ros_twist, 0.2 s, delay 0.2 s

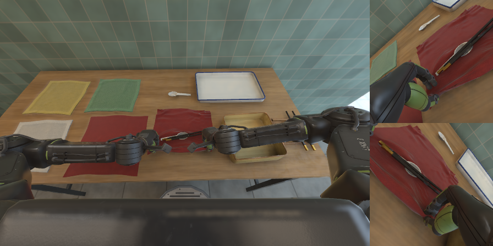R 332 -102 21, -13 -8 -99, 97 21 -14, 0, tips 16 32 123, 23 45 124, 7 45 124, -10 43 56, -22 42 51. L 326 133 26, -4 -5 -100, -100 0 4, 17, tips 15 -31 124, 24 -63 125, 6 -63 125, -10 -40 66, -22 -39 60. Base. Head 0 57. Camera 92 0 586, 54 0 -84, 0 -100 0

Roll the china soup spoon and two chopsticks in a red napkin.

right_twist: {linear: {x: 0.000, y: 0.000, z: 0.000}, angular: {x: 0.00, y: 0.00, z: 0.28}}
right_gripper: {position: 0.000}
right_thumb: {thumb_x: 0.000, thumb_y: 0.000, thumb_z: 0.000}
right_index: {index_x: 0.000, index_y: 0.000, index_z: 0.000}
right_middle: {middle_x: 0.000, middle_y: 0.000, middle_z: 0.000}
right_ring: {ring_x: 0.000, ring_y: 0.000, ring_z: 0.000}
right_little: {little_x: 0.000, little_y: 0.000, little_z: 0.000}
left_twist: {linear: {x: 0.048, y: 0.005, z: 0.002}, angular: {x: 0.00, y: 0.00, z: 0.00}}
left_gripper: {position: 0.017}
left_thumb: {thumb_x: 0.000, thumb_y: 0.000, thumb_z: 0.000}
left_index: {index_x: 0.000, index_y: 0.000, index_z: 0.000}
left_middle: {middle_x: 0.000, middle_y: 0.000, middle_z: 0.000}
left_ring: {ring_x: 0.000, ring_y: 0.000, ring_z: 0.000}
left_little: {little_x: 0.000, little_y: 0.000, little_z: 0.000}
cmd_vel: {linear: {x: 0.000, y: 0.000}, angular: {z: 0.00}}
head: {pan: 0.00, tilt: 0.00}
